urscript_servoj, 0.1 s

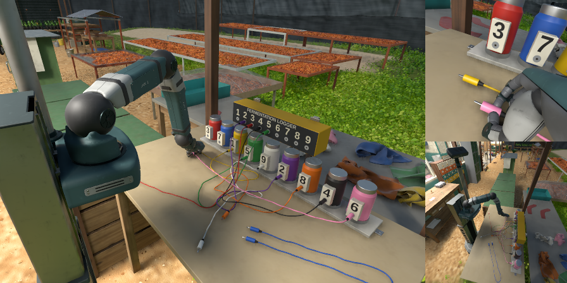R joints -36 72 95 -32 40, 532 380 856, -3 46 -89, 100 8 1, 1, tips 18 34 106, 19 57 108, 6 43 63. Torso joints 820. Base. Camera 5 -672 1540, 46 76 -46, 85 -52 0
servoj([-0.6234, 1.2605, 1.6547, -0.5617, 0.6993])
rq_move(253)
set_thumb([0.018, 0.034, 0.106])
set_index([0.019, 0.057, 0.108])
set_middle([0.006, 0.043, 0.063])
set_torso([0.820])
set_base([0.000, 0.000, 0.0000])

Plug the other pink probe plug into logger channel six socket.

servoj([-0.6242, 1.2605, 1.6545, -0.5615, 0.6998])
set_thumb([0.018, 0.040, 0.102])
set_index([0.021, 0.047, 0.102])
set_middle([0.005, 0.040, 0.063])
set_base([0.000, 0.000, 0.0002])
